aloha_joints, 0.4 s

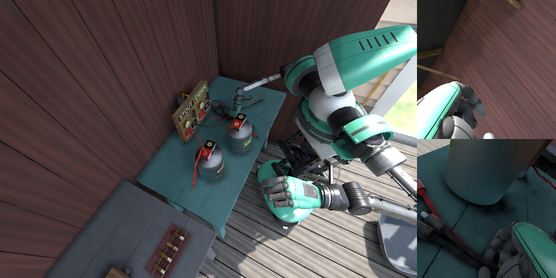R joints -29 51 17 101 89 -58 -57, 322 -385 759, -9 10 -99, 73 69 0, 2, tips 18 33 107, 19 56 109, 6 45 62, -10 42 56, -22 41 51. L joints 99 99 -66 119 93 -23 10, 497 336 1339, 78 -27 -57, -53 19 -82, 14, tips 17 -27 106, 17 -68 107, 7 -44 74, -10 -40 66, -22 -39 59. Torso joints 287. Base. Camera 634 512 1898, -5 -58 -81, -96 24 -11
[1.730, 1.725, -1.145, 2.085, 1.626, -0.403, 0.172, 0.15, 0.017, -0.027, 0.106, 0.017, -0.068, 0.107, 0.007, -0.044, 0.074, -0.010, -0.040, 0.066, -0.022, -0.039, 0.059, -0.499, 0.890, 0.291, 1.765, 1.556, -1.020, -0.991, 0.02, 0.018, 0.033, 0.107, 0.019, 0.056, 0.109, 0.006, 0.045, 0.062, -0.010, 0.042, 0.056, -0.022, 0.041, 0.051, 0.287, 0.000, 0.000, 0.000]

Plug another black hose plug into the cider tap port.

[1.730, 1.726, -1.145, 2.085, 1.625, -0.402, 0.173, 0.15, 0.017, -0.026, 0.106, 0.017, -0.068, 0.107, 0.006, -0.044, 0.074, -0.010, -0.041, 0.066, -0.021, -0.039, 0.059, -0.537, 0.927, 0.361, 1.657, 1.687, -1.205, -1.323, 0.00, 0.018, 0.042, 0.103, 0.020, 0.047, 0.104, 0.006, 0.045, 0.063, -0.010, 0.043, 0.055, -0.021, 0.041, 0.051, 0.287, 0.000, 0.000, 0.000]
